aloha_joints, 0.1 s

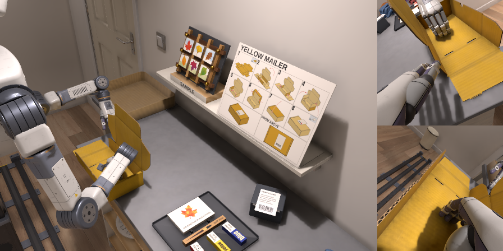R joints 6 19 -35 96 51 -69 -61, 369 -41 836, 1 1 -100, 0 100 1, 81, tips 15 -2 124, 21 95 125, 4 93 124, -13 95 121, -28 95 107. L joints 22 19 -4 69 52 -100 -85, 480 270 871, -17 8 -98, -2 100 9, 29, tips 55 -104 74, 26 -143 97, 4 -153 102, -17 -145 98, -40 -123 85. Torso joints 870. Base. Camera -53 -1118 1899, 49 65 -58, 79 -61 -1
[0.386, 0.337, -0.076, 1.209, 0.904, -1.746, -1.481, 0.31, 0.055, -0.104, 0.074, 0.026, -0.143, 0.097, 0.004, -0.153, 0.102, -0.017, -0.145, 0.098, -0.040, -0.123, 0.085, 0.096, 0.329, -0.604, 1.682, 0.882, -1.211, -1.068, 0.84, 0.015, -0.002, 0.124, 0.021, 0.095, 0.125, 0.004, 0.093, 0.124, -0.013, 0.095, 0.121, -0.028, 0.095, 0.107, 0.870, 0.000, 0.000, 0.000]

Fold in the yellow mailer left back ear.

[0.348, 0.341, -0.071, 1.260, 0.903, -1.756, -1.450, 0.31, 0.056, -0.104, 0.074, 0.026, -0.144, 0.096, 0.004, -0.153, 0.102, -0.018, -0.144, 0.098, -0.040, -0.124, 0.084, 0.097, 0.324, -0.607, 1.647, 0.883, -1.201, -1.085, 0.82, 0.014, 0.002, 0.125, 0.021, 0.094, 0.125, 0.002, 0.100, 0.127, -0.013, 0.095, 0.121, -0.028, 0.096, 0.107, 0.869, 0.000, 0.000, 0.000]
